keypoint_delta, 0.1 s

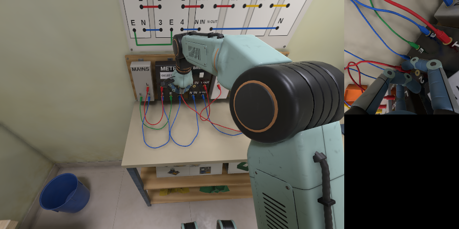R 41 407 543, -2 97 26, -6 -26 96, 18, tips 0 28 100, 11 3 132, -11 2 132. Base. Camera 535, 0 72 70, 100 0 0

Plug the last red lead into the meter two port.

R500500506499497514501505486i488499493m512499493
